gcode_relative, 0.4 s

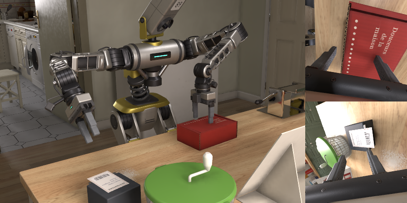R 563 -562 969, 64 9 -76, -75 -10 -65, 50. L 394 26 854, 3 0 -100, 100 1 3, 90. Base. Camera 1569 -971 1397, -81 51 -29, 54 84 -3

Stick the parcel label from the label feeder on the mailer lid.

T1 G91 G1 X-5.5 Y-2.5 Z-62.0 A1.6 B-10.4 C0.2 S46.8
T2 G91 G1 X0.0 Y0.0 Z0.0 A0.0 B0.0 C0.0 S89.2
